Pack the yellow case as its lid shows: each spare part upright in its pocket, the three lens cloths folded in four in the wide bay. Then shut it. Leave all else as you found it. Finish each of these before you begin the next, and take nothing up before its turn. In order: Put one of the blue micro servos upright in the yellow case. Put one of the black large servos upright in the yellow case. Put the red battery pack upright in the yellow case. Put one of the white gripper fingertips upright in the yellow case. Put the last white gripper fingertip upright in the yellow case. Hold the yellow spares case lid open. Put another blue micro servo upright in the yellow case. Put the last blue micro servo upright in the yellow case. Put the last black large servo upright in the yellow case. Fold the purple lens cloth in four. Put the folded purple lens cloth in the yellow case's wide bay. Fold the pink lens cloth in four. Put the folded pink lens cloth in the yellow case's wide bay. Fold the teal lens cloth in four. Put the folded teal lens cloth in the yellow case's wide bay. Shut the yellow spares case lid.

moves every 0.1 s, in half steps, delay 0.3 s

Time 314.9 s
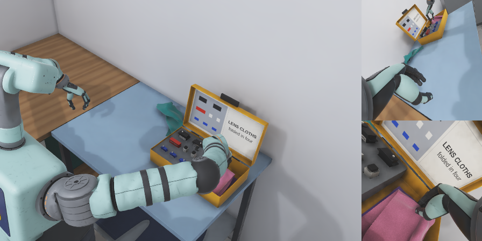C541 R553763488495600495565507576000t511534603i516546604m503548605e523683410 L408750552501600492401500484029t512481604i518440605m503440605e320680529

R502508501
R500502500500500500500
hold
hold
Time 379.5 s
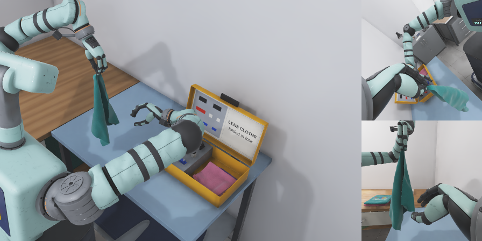C541 R471724507419558493466463586024t513521604i518558605m503558605e512670429 L439680516500600500418500558000t511461602i517453605m504458603e357668538

R460514508t500501500i500498500m500499500
R457516509t500503499m500498500
R458516507t500498501i500501501m500499501e487510523
R465512505t500501500i500499500m500499500
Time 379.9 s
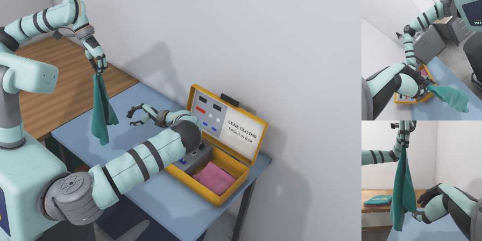C541 R465726509419558493466462586016t513526603i518554604m503555605e511672432 L439680516500600500418500558000t511461602i517453605m504458603e357668538

R475506503501500498500t501507498i500495499m500498499
R487502500t500499501i500499500m501500500
Rm500501500
Ri500503501
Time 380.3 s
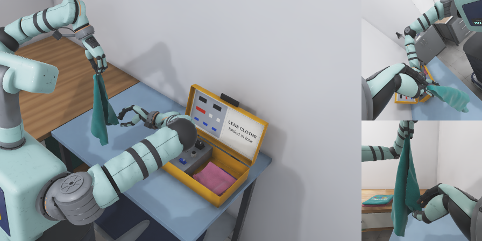C541 R457730511419558493466462586014t513527603i518553605m503554605e508674435 L439680516500600500418500558000t511461602i517453605m504458603e357668538

hold
Rt500499500i500501500
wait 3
R495498496
R490502497
R486504499
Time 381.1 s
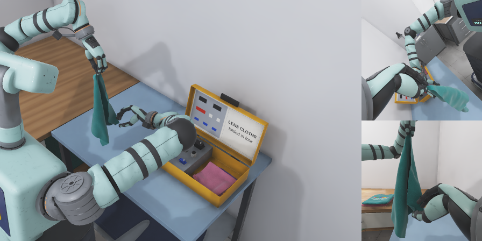C541 R457730511419558494466462586018t513524605i518555605m503555605e508674435 L439680516500600500418500558000t511461602i517453605m504458603e357668538

R483506499
R478508498
R480508496
R485506496
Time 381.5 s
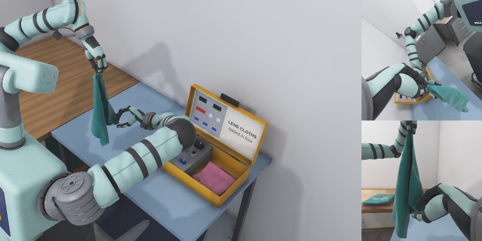C541 R454731511419558494466462586018t513524605i518555605m503555605e508675436 L439680516500600500418500558000t511461602i517453605m504458603e357668538

R490504497
hold
hold
hold
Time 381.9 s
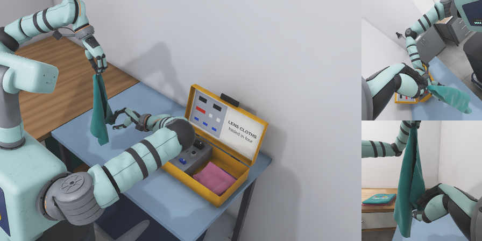C541 R451733511419558494466462586018t513524605i518555605m503555605e508676437 L439680516500600500418500558000t511461602i517453605m504458603e357668538

hold
hold
hold
hold
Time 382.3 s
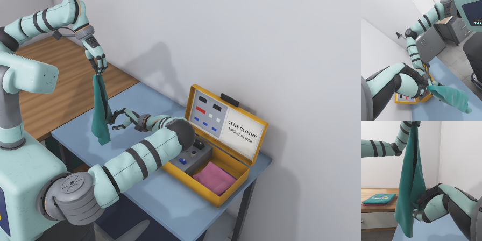C541 R451733511419558494466462586018t513524605i518555605m503555605e508676437 L439680516500600500418500558000t511461602i517453605m504458603e357668538

R499500492
R500502487
R497502487
R493502489
R495502493498500499500
hold
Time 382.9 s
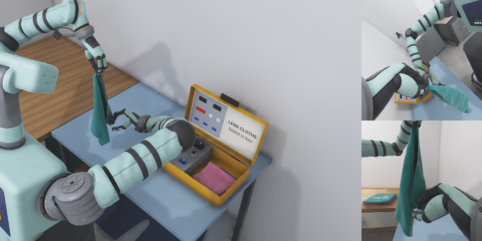C541 R451734509419558494466462586018t513524605i518555605m503555605e508677436 L439680516500600500418500558000t511461602i517453605m504458603e357668538

R497496497500500500500
hold
hold
hold
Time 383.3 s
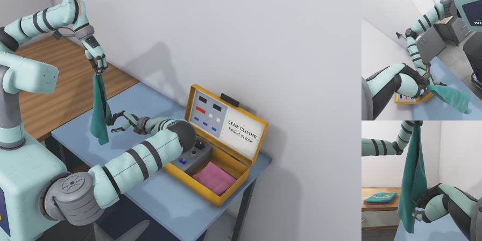C541 R450735509419558493466463586018t513524605i518555605m503555605e508677436 L439680516500600500418500558000t511461602i517453605m504458603e357668538

hold
R500498497502502501500
R501498498503504503500
R501496498503506505500
R501496496503506505500
R501498496506508505500
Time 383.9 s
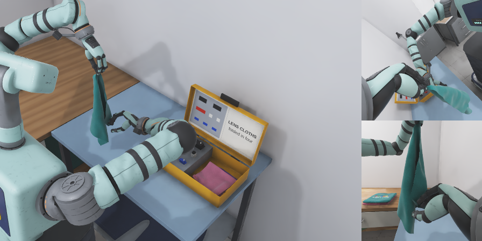C541 R450735509418558495468461586018t513524605i518555605m503555605e509677435 L439680516500600500418500558000t511461602i517453605m504458603e357668538

R500498497508510506500
R500498497508512509500
R501496498510514510500
R501496498510514510500
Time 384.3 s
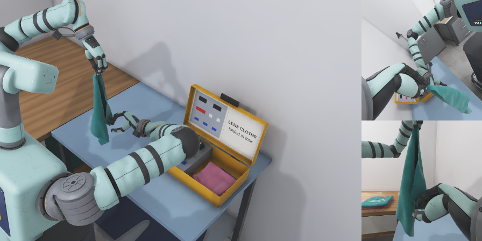C541 R450735509416554502475457586018t513524605i518555605m503555605e512681432 L439680516500600500418500558000t511461602i517453605m504458603e357668538

R503496497510514510500
R500498497510514510500
R500498497510514510500
R501498498512514510500
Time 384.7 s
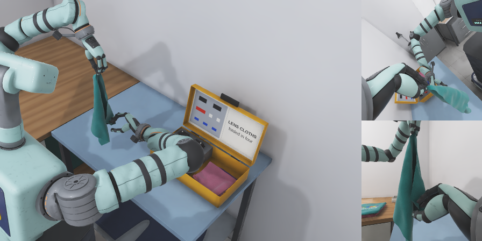C541 R450734509413547515487449585018t513524605i518555605m503555605e515689427 L439680516500600500418500558000t511461602i517453605m504458603e357668538

R501498498512516510500
R500498497510516510500
R500496497510514510500
R498496499510512510500
